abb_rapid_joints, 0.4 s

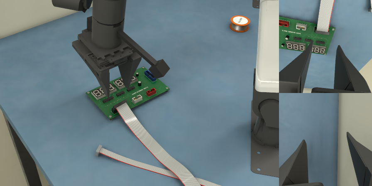R joints -19 -45 136 59 65 101, 276 -257 168, 56 26 -79, 79 -45 42, 75. L joints 1 9 104 60 87 -39, 367 312 80, 13 -6 -99, 65 76 4, 44. Camera 201 854 584, 16 -72 -68, -98 -22 0
T_ROB_R: MoveAbsJ [-19.0,-45.0,136.2,59.2,64.9,101.0], vmax, fine, tool0;
T_ROB_R: g_MoveTo 75.0;
T_ROB_L: MoveAbsJ [1.2,8.6,103.9,60.0,86.8,-39.2], vmax, fine, tool0;
T_ROB_L: g_MoveTo 44.2;

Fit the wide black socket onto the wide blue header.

T_ROB_L: MoveAbsJ [-4.7,2.5,113.5,50.7,74.9,-43.5], vmax, fine, tool0;
